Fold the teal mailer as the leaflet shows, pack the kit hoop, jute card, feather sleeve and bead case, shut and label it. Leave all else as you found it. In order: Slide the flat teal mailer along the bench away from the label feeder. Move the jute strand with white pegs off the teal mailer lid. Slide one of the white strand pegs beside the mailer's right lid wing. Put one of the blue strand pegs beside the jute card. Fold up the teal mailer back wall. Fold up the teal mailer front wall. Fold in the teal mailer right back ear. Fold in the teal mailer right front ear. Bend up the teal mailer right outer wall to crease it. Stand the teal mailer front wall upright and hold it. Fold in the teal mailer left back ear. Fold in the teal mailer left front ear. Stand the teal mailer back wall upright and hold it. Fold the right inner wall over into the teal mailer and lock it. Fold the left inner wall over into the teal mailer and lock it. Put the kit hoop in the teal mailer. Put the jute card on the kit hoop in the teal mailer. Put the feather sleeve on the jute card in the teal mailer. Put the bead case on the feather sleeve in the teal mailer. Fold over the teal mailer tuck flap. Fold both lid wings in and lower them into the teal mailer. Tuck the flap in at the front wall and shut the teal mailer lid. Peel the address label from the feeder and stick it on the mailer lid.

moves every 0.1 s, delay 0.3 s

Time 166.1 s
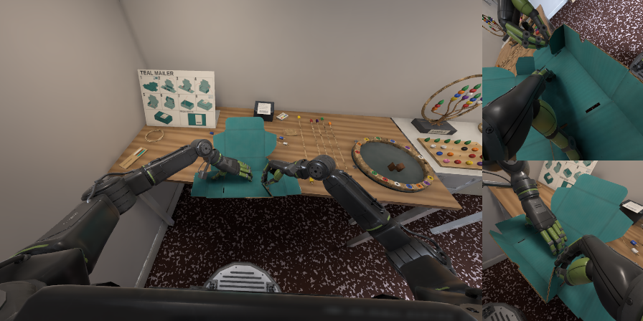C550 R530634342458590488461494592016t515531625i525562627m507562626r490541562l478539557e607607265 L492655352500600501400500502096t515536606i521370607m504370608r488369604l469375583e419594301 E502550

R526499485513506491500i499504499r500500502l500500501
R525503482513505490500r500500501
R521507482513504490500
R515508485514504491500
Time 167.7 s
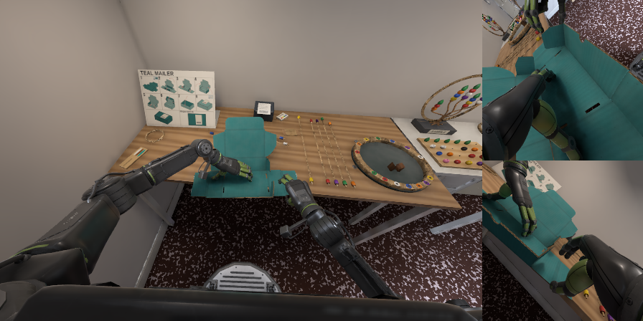C550 R545639333492584553474447581057t515511624i524583625m506583625r490540566l479539560e598618225 L492655353500600501400500502096t515536606i521370607m504369608r488369604l469375583e419594301 E502550

R498521517509500499500
R498510523505500499500
R499500523502500499500
R498487513503497497500
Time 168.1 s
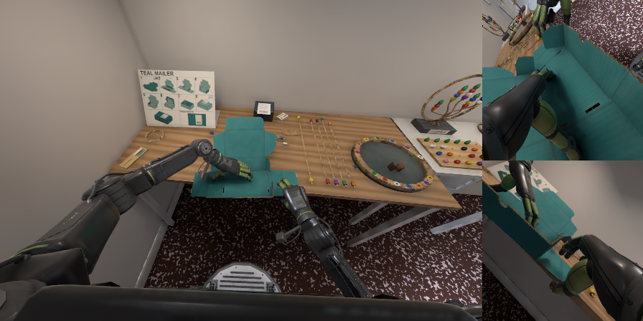C550 R545650337493575566475435571057t515511624i524583625m506583625r490540566l479539560e583624219 L492655353500600501400500502096t515536606i521370607m503369608r488369604l469375583e419594302 E502550

R497477503505493493500 Lm501510506
R494473498507492489500
R491475497507492486500t499503500
R488480497505493485500t499504500
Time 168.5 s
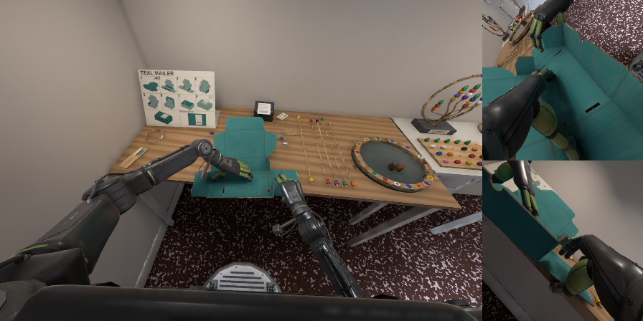C550 R544648344494571570470432567059t515508624i524583625m506583625r490540566l479539560e586624225 L492655353500600501400500502096t515536606i521370607m504369608r488369604l469375583e419594301 E502550

R486485498503495484500 Lm502510506
R485489498501495483500t499505500
R484492498498494483500
R485494499496493484500t499505500
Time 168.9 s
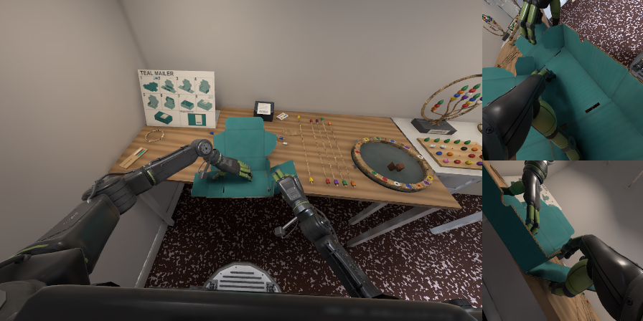C550 R540639343500566575449435557059t516508624i524583625m506583625r490540566l479539560e593622230 L492655353500600501400500502096t515536606i521370607m503369608r488369604l469375583e419594301 E502550

R487495497496493485500t499504500e522485534
R496490489497495491500e520486517
R504485480t501501500i500494500m500494500e517488497
R505483477496503504500t501500500i500488500m500488500
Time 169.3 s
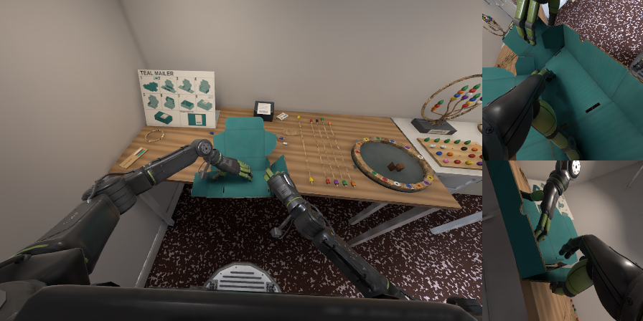C550 R534636343510566574430451553057t514511624i524583625m506583625r490540566l479539560e602617243 L492655353500600501400500502096t515536606i521370607m504370608r488369604l469375583e419594301 E502550

R501484480494507509500t501499500i500488500m500488500
R497489487492510512500t501506500i500500499m500500499
R494493492491511513500t501513499i500500499m500500499r500501498l500501498
R494495495491511513500t500510500i500498500m500498500r500501500l500501500
